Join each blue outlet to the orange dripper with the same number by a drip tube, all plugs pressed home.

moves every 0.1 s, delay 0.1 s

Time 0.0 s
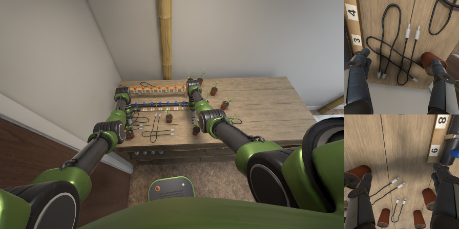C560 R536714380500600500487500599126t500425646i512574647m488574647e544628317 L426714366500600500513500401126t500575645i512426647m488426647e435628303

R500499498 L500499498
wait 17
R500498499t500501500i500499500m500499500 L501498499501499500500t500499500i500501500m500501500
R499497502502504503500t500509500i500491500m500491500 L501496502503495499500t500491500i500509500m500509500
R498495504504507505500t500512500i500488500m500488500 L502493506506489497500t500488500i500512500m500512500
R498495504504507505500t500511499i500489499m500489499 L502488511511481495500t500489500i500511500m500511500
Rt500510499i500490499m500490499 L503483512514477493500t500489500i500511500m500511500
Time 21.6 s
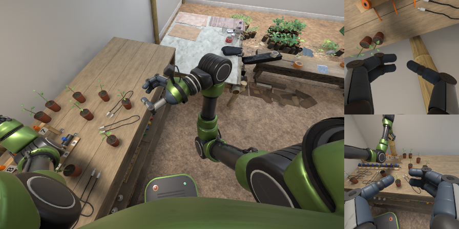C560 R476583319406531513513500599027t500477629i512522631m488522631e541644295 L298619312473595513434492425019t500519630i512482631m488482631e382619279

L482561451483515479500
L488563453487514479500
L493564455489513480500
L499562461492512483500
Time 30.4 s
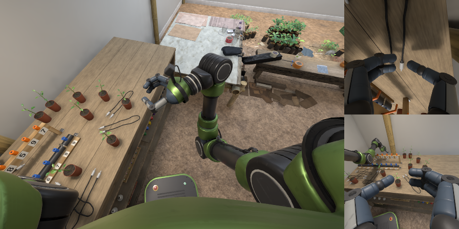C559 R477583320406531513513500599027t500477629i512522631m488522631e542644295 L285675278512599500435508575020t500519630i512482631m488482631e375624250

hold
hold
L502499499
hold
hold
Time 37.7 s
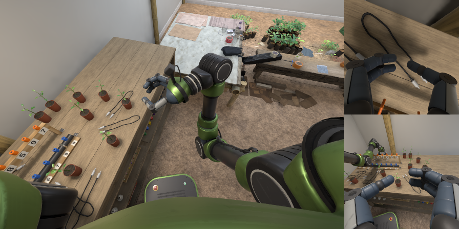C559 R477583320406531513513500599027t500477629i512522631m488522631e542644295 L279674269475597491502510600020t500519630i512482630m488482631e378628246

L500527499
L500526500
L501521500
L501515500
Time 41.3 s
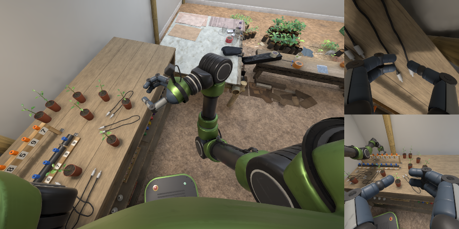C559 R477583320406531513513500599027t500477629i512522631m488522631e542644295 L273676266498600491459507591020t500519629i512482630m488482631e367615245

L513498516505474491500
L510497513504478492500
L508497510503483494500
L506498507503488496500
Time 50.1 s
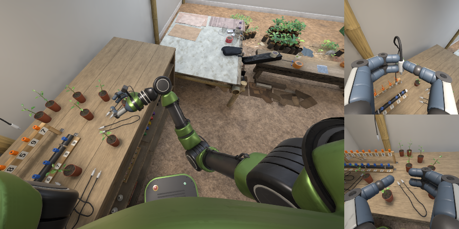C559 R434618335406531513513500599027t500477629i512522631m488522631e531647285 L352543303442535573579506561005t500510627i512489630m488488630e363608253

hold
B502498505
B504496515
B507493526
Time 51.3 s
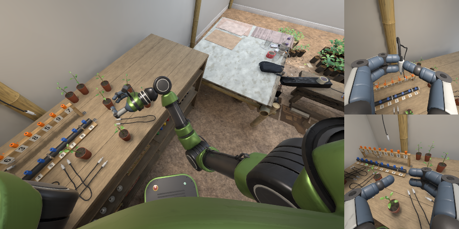C559 R434618335406531513513500599027t500477629i512522631m488522631e531647285 L352543304441534573579506561005t500510627i512489630m488488630e363608253

B525477580
B524478580
B523479578
B523480574
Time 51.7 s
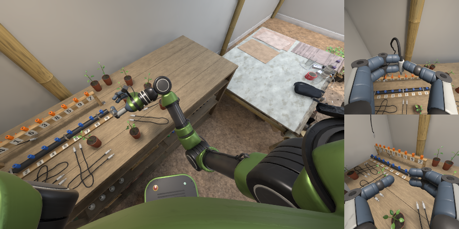C559 R434618335406531513513500599027t500477629i512522631m488522631e531647285 L352542304441534573579506560005t500510627i512489630m488488630e363608253

B521480568
B519482562
B516484555
B514487547
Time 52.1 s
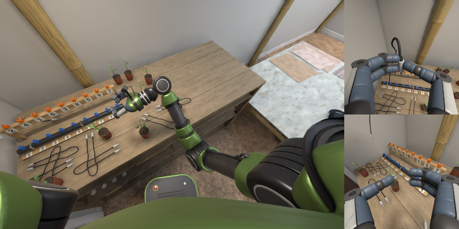C560 R434618335406531513513500599027t500477629i512522631m488522631e531647284 L352543303442534573579506560005t500510627i512489630m488488630e363608252

B511490538
B508492527
B505495516
B502498507
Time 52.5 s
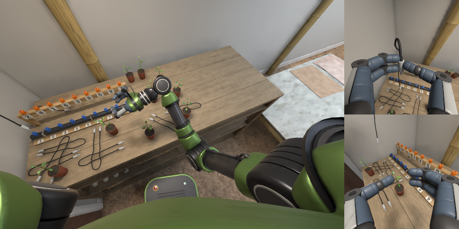C560 R434618334406531513513500599027t500477629i512522631m488522631e531647284 L352543303441534573579506560005t500510627i512489630m488488630e363608252

hold
hold
R501499499
hold
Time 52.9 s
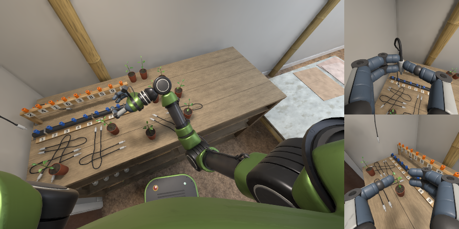C559 R434618335406531513513500599027t500477629i512522631m488522631e531647285 L352543303441534573579506561005t500510627i512489630m488488630e363608253

hold
L502499499
hold
hold
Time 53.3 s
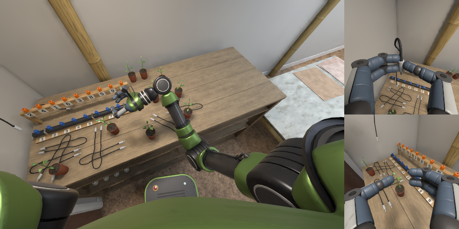C559 R434618335406531513513500599027t500477629i512522631m488522631e531647285 L352543303441534573579506561005t500510627i512489630m488488630e363607253

hold
hold
hold
hold
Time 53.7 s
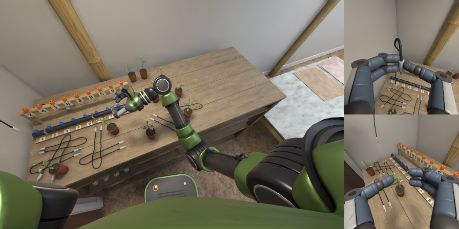C559 R434618335406531513513500599027t500477629i512522631m488522631e531647285 L352543303441534573579506561005t500510627i512489630m488488630e363608253

R501500499 L505499501500502500500
R501501499 L508499504500504500500
R501503499 L513499508500507500500
R502505499 L518499512500509501500
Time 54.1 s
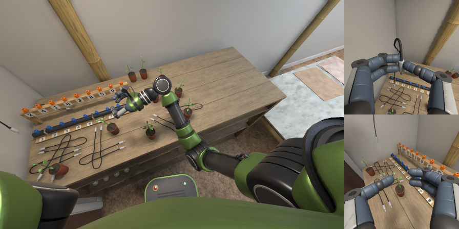C559 R434618335406531513513500599027t500477629i512522631m488522631e531647285 L353543304443535574581506559005t500510627i512489630m488488630e363608253

R502507499 L525499517500513501500
R502509500 L531499521500516501500
R501511499 L537499526500520500500
R501513499 L541499529500522500500
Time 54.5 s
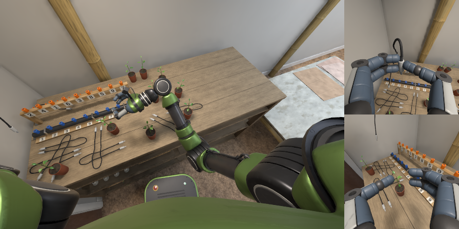C559 R434621335406531513513500599027t500477629i512522631m488522631e532647284 L361543310454534582588507547005t500510627i512489630m488488630e364608257

R501514499 L546499530500525500500
R501514499 L549499529500526500500
R501514499 L550498526500526500500
R501513499 L549498523500525500500
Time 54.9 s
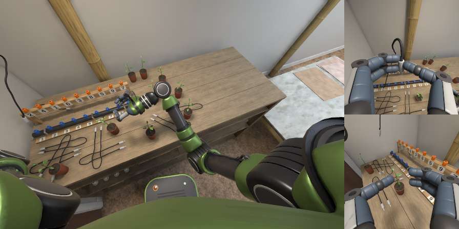C559 R434626335406531513513500599027t500477629i512522631m488522631e533648282 L377543321479535591598507520005t500510627i512489630m488488630e367608267

R502512498 L545498520500523499500
R502511498 L541498517500520499500
R501510498 L536498515501518499500
R501508499 L532498513501516500500
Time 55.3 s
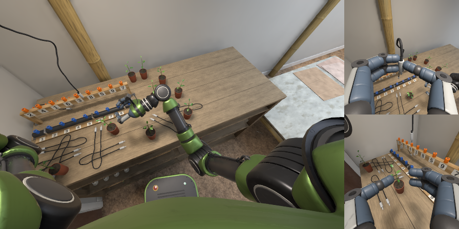C560 R434631334406531513513500599027t500477629i512522631m488522631e534649280 L393542329506535594599506492005t500510627i512489630m488488630e372608278

R501505499 L522499508501511500500
L512499503500506500500
hold
hold
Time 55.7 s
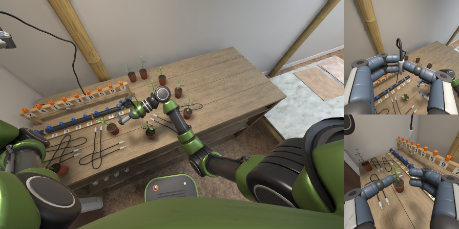C560 R434633334406531513513500599027t500477629i512522631m488522631e535649279 L402542332520534592597506477005t500510627i512489630m488488630e376608283

hold
L501499499
hold
hold
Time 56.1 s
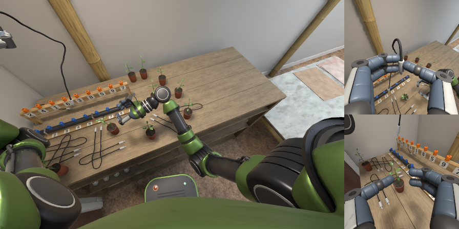C559 R434633334406531513513500599027t500477629i512522631m488522631e535649279 L402542332520534592597506476005t500510627i512489630m488488630e376608284

hold
hold
hold
hold
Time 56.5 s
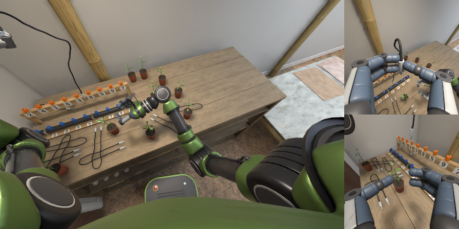C560 R434633334406531513513500599027t500477629i512522631m488522631e535649279 L402542333520534592597506476005t500510627i512489630m488488630e376608284

hold
hold
hold
hold
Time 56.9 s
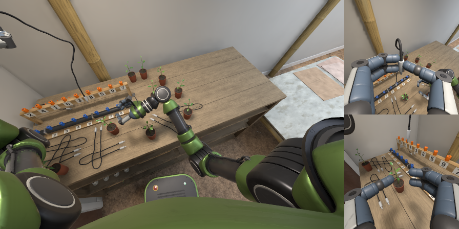C560 R434633334406531513513500599027t500477629i512522631m488522631e535649279 L402542333520534592597506476005t500510627i512489630m488488630e376608284

hold
hold
hold
hold
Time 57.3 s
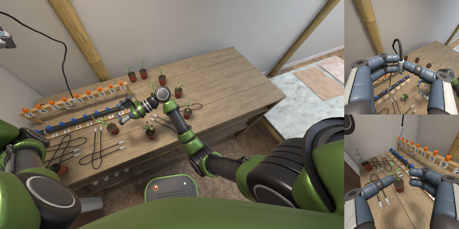C560 R434633334406531513513500599027t500477629i512522631m488522631e535649279 L402542333520534592597506476005t500510627i512489630m488488630e376608284

hold
hold
hold
hold
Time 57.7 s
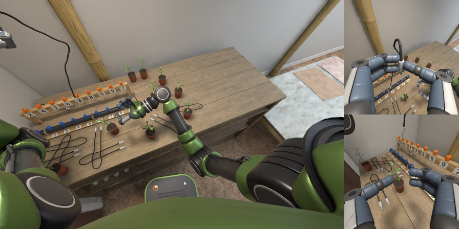C560 R434633334406531513513500599027t500477629i512522631m488522631e535649279 L402542333520534592597506476005t500510627i512489630m488488630e376608284

hold
hold
hold
hold
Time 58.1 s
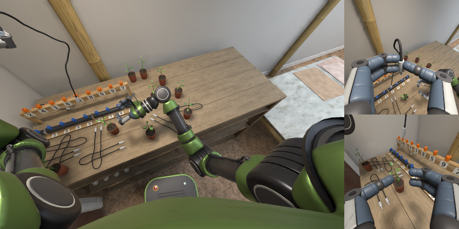C560 R434633334406531513513500599027t500477629i512522631m488522631e535649279 L402542333520534592597506476005t500510627i512489630m488488630e376608284

hold
hold
hold
hold
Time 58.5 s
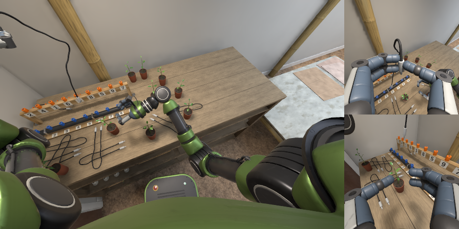C560 R434633334406531513513500599027t500477629i512522631m488522631e535649279 L402542333520534592597506476005t500510627i512489630m488488630e376608284

hold
hold
hold
hold
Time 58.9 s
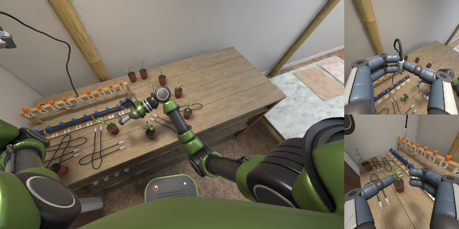C560 R434633334406531513513500599027t500477629i512522631m488522631e535649279 L402542333520534592597506476005t500510627i512489630m488488630e376608284

hold
hold
hold
hold
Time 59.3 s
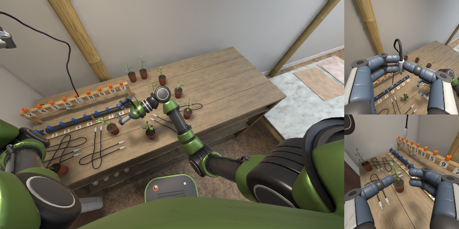C560 R434633334406531513513500599027t500477629i512522631m488522631e535649279 L402542333520534592597506476005t500510627i512489630m488488630e376608284

R485492510498498501500
R468485520495497502500
R453481525493496503500
R448483523492496503500
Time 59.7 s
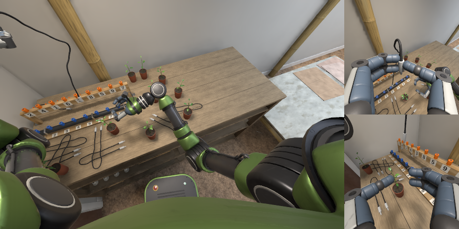C559 R427630339405530509511504599027t500477629i512522631m488522631e530647284 L402542333520534592597506476005t500510627i512489630m488488630e375608284

R446485517493496503500
R447486511493497503500
R450488506494497502500
R453491504494497502500
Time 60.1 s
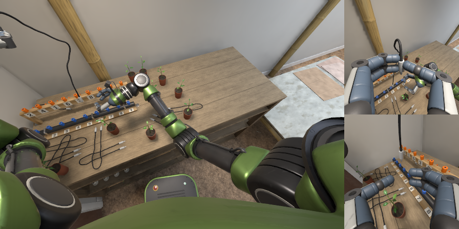C560 R408625345404527502506514599027t500477629i512522631m488522631e518636296 L402542332520534592597506476005t500510627i512489630m488488630e376608283

R458493503
R464494502498499501500
R473495500
R482496499
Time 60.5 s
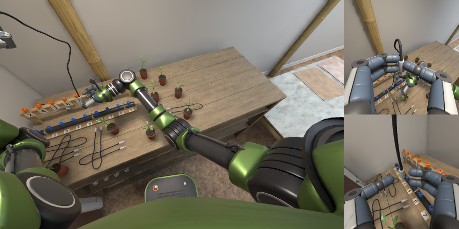C560 R393623346403526498503518598027t500477629i512522631m488522631e507626302 L402542332520534592597506476005t500510627i512489630m488488630e376608283

R491498499
hold
hold
hold
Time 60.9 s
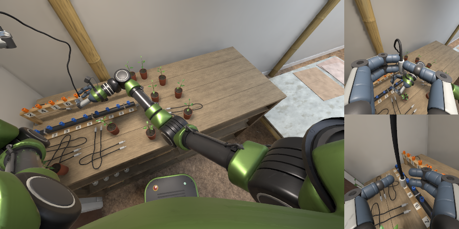C560 R389622346403526498503518598027t500477629i512522631m488522631e504623303 L402542332520534592597506476005t500510627i512489630m488488630e376608284

R502499500501500498500
R502499502503500495500
R502498502
hold
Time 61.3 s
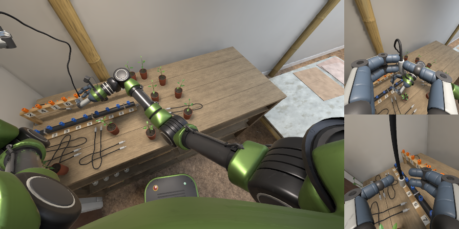C560 R389623347404529499503516599027t500477629i512522631m488522631e504622303 L402542332520534592597506476005t500510627i512489630m488488630e376608283

hold
hold
R503499499501500503500
R504500500502500505500
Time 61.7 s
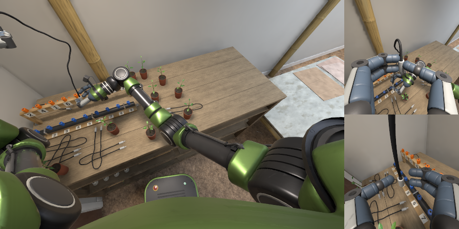C560 R390622347405530499504515599027t500477629i512522631m488522631e503622304 L402542332520534592597506476005t500510627i512489630m488488630e376608283

hold
hold
hold
R502499498
hold
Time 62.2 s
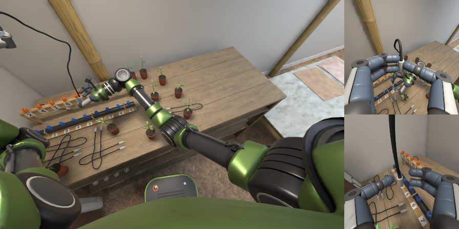C560 R390623348403526499503514599027t500477629i512522631m488522631e504623303 L402542332520534592597506476005t500510627i512489630m488488630e376608283

hold
R502499498501500501500t500504500i500496500m500496500
R502500497501500502500t500505500i500495500m500495500
Ri500495500m500495500
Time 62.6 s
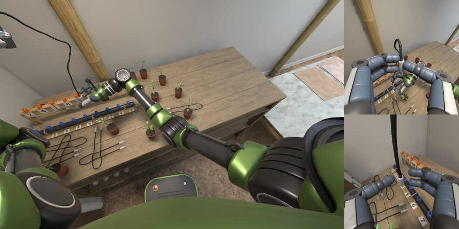C560 R390623347403526499503513599024t500479629i512520631m488520631e504623303 L402542332520534592597506476005t500510627i512489630m488488630e376608283

Rt500505501i500495500m500495500
Rt500505501i500495500m500495500
Rt500505500i500495500m500495500
R501499499t500501499i500499499m500499499
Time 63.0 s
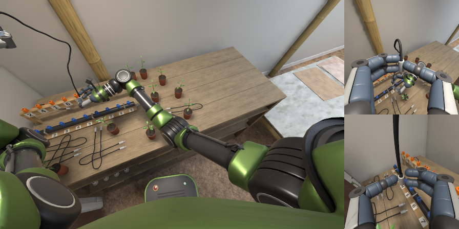C560 R390623347403524499503513599012t500485630i512514631m488514631e505624303 L402542332520534592597506476005t500510627i512489630m488488630e376608283

Rt500503498i500498499m500498499
Rt500506497i500496498m500496498
Rt500507496i500494498m500494498
Ri500495498
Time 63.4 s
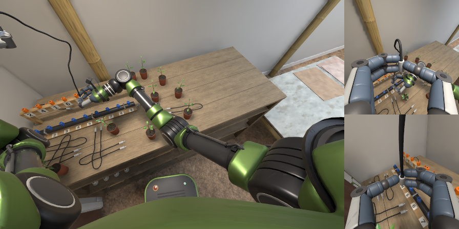C560 R390623347403524499503513599006t500488628i512511630m488512630e505624303 L402542332520534592597506476005t500510627i512489630m488488630e376608283

hold
R501499498
hold
hold
R505500506501501500500t500509495i500493497m500493496 L498509506502497500500t500492496i500508496m500508496
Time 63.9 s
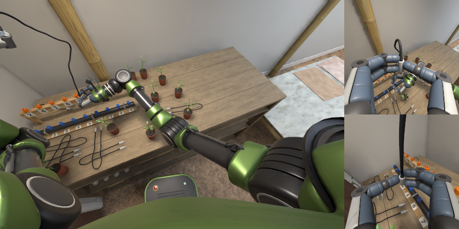C560 R390623347403524499503513599006t500488628i512511630m488511630e505624303 L402542332520534592597506476005t500510627i512489630m488488630e376608283

R509501514502503500500t500510494i500492496m500491496 L493520513505494499500
R515503527503505500500 L488537524508491498500
R520505536504507500500t500510494i500492496m500491495 L484549531510488498500t500491495m500509496
R524507543504508499500 L482559535511485498500
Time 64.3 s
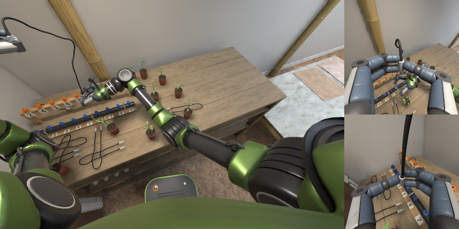C559 R393624351403525503506511599005t500489628i512511630m488511630e506623304 L399548337515529594598506482005t500510627i512489630m488488630e381616282

R527508546504509498500 L481564537511484499500
R528508546504509498500 L480566537510483500500
R527507545504509498500 L479567538509484501500
R526507544504509498500 L479567539508484501500
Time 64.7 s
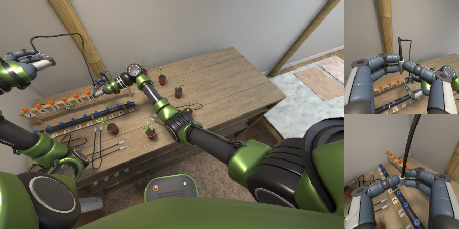C560 R401627368404526514516506599004t500489628i512511630m488511630e510622309 L392570350498516599600504501004t500510627i512489630m488488630e402638272

R525506543504509498500 L479567540507484502500
R525507543504509498500 L479567540505484502500
R525507543504510498500 L479567539504484503500
R525507543504510498500 L479566538504484504500
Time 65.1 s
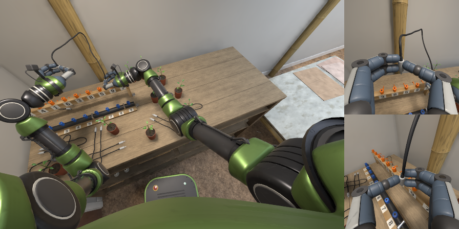C560 R410629384407527525526501596004t500489628i512511630m488511630e513620314 L383594365479508598598505520004t500510627i512489630m488488630e420649262

R524506541504510498500 L481565535503484504500
R522505535504509498500 L484563529502486504500
R518503528504508498500 L488560522501488503500
R513502518503506499500 L492553513501492502500
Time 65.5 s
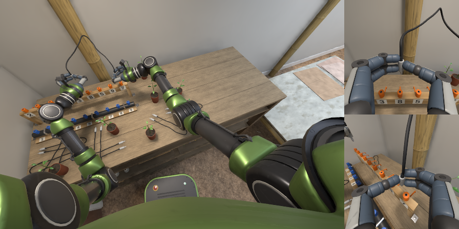C560 R418632399411528537537496593004t500489628i512511630m488511630e516616318 L376617378461503592592509538004t500510627i512489630m488488630e428652257

R507501509 L496546506501495501500
R504500503 L499537501
L501528500
L501516500499499500500
